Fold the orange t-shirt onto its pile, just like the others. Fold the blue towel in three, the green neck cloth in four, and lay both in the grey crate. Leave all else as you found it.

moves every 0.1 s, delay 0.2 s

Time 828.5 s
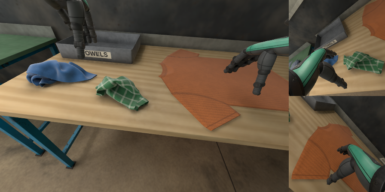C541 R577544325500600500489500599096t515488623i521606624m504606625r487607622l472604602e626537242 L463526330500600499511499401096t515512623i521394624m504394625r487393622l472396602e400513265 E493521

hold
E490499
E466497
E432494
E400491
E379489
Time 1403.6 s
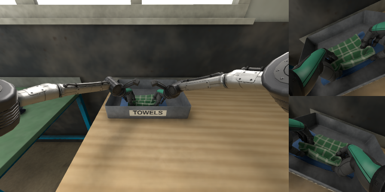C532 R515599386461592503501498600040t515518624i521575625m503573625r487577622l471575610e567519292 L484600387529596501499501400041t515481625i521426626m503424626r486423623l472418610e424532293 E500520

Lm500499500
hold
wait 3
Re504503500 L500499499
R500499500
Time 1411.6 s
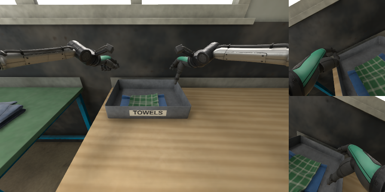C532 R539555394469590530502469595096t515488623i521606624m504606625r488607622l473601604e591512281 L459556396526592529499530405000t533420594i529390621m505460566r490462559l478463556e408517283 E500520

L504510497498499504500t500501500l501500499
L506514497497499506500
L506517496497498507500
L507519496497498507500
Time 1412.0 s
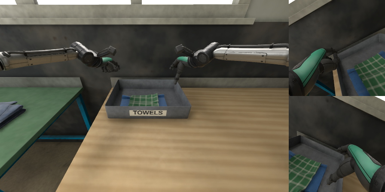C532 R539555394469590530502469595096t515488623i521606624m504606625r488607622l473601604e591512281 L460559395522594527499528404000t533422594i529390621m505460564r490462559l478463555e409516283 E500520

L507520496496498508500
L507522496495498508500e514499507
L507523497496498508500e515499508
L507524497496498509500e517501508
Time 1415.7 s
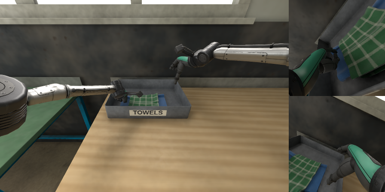C532 R539555394469590530502469595096t515488623i521606624m504606625r488607622l473601604e591512281 L466604391483598512499512401000t533422595i529390621m505460564r490462559l478463554e428531294 E500520

hold
L500499501
L500499503
L500500505
L500500506
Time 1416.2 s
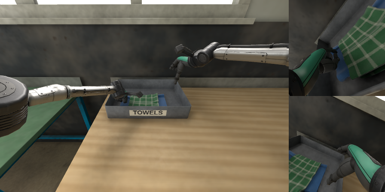C532 R539555394469590530502469595096t515488623i521606624m504606625r488607622l473601604e591512281 L466604391483598512499512401000t533422595i529390621m505460564r490462559l478463554e428532294 E500520

L500499507
L500499508
L500500508
L500500508
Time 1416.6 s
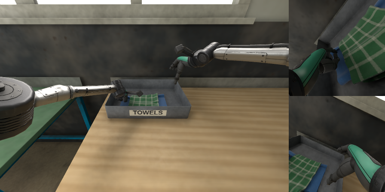C532 R539555394469590530502469595096t515488623i521606624m504606625r488607622l473601604e591512281 L467604394483598512499512401000t533422595i529390621m505460564r490462559l478463554e432534295 E500520

L500499508
L500499508
L500500509
L500499509
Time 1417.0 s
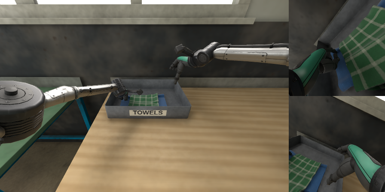C532 R539555394469590530502469595096t515488623i521606624m504606625r488607622l473601604e591512281 L466604398483598512499512401000t533422595i529390621m505460564r490462559l478463554e434536296 E500520

L500500509
L500500508501500499500
L500500508502500499500
L499501508502500499500
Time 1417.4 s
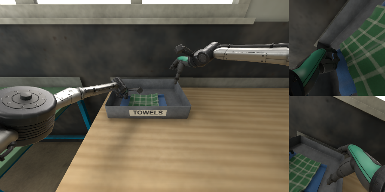C532 R539555394469590530502469595096t515488623i521606624m504606625r488607622l473601604e591512281 L467604402483598512499512401000t533422595i529390621m505460564r490462559l478463554e440539296 E500520

L499501507
L500501506501501499500
L500501505
L499500504501500499500
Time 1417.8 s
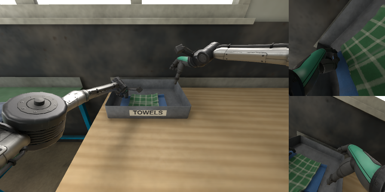C532 R539555394469590530502469595096t515488623i521606624m504606625r488607622l473601604e591512281 L466605405484598514499514401000t533422595i529390621m505460564r490462559l478463554e445544296 E500520

L499500502
hold
hold
hold
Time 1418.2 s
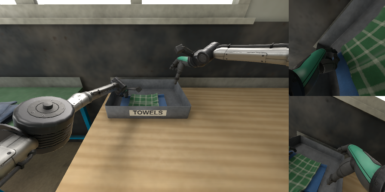C532 R539555394469590530502469595096t515488623i521606624m504606625r488607622l473601604e591512281 L466605407486598515499515401000t533422595i529390621m505460564r490462559l478463554e447545296 E500520

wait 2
L501499501
hold
L500499500
hold
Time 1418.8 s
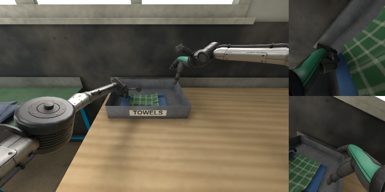C532 R539555394469590530502469595096t515488623i521606624m504606625r488607622l473601604e591512281 L467605407486598515499515401000t533422595i529390621m505460564r490462559l478463554e449546296 E500520

hold
L500494500501500499500
L500489500
L498485499501500498500
